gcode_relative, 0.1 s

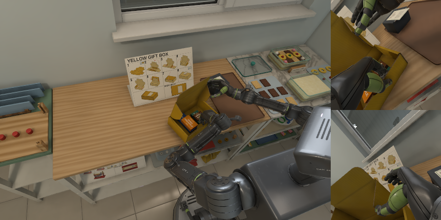R 585 -49 190, 10 98 -18, 99 -7 15, 72, tips 14 -1 123, 21 86 125, 4 86 125, -12 86 121, -28 89 109. L 443 -9 58, 2 -1 -100, -99 11 -2, 0, tips 20 -41 124, 23 -55 125, 8 -49 124, -12 -44 119, -28 -50 109. Base. Camera -2 466 980, 53 -24 -82, -31 -95 7

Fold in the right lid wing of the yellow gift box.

T1 G91 G1 X1.5 Y0.5 Z-0.2 A0.0 B0.7 C1.2 S72.1
T1 M100 (thumb) 0.9 2.0 0.2
